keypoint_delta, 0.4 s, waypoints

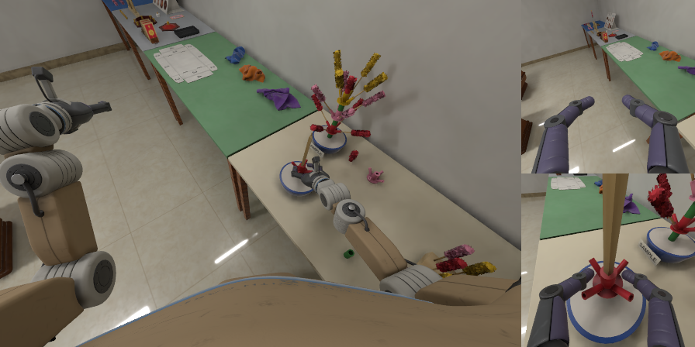R 166 629 461, -19 53 83, 97 0 23, 41, tips 0 -29 146, 0 28 147. L -440 321 431, -27 44 85, 96 10 26, 41, tips 0 29 146, 0 -28 147. Base. Head -7 55. Camera 754, 0 83 56, 100 0 0

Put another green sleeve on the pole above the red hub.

R514468464501500499492500499t500500500i500500500 L500500500504500501496499499t500500500i500499500 B500500500
